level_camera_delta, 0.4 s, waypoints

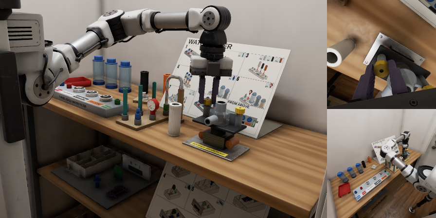R 138 239 852, 0 100 0, 100 0 4, 24. Base. Camera 365, 1 31 95, 100 -5 0

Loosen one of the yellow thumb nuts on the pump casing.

R500500500501392499490 B500500500
